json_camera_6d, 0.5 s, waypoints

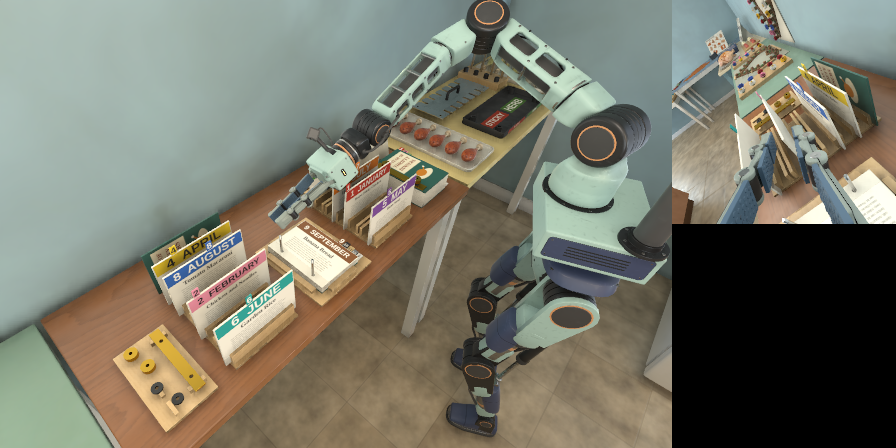R -115 -18 830, -70 70 -15, -53 -36 77, 24. Base. Camera 744, 2 -72 -69
{"arm": {"position": [-0.115, -0.018, 0.830], "rotation": [-0.484, -0.612, -0.626, -0.531, -0.363, 0.766], "gripper": 0.024}, "base": [0.000, 0.000, 0.000]}

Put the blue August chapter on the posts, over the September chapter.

{"arm": {"position": [-0.197, -0.023, 0.858], "rotation": [-0.394, -0.261, -0.881, -0.743, -0.473, 0.472], "gripper": 0.024}, "base": [0.000, 0.000, 0.000]}
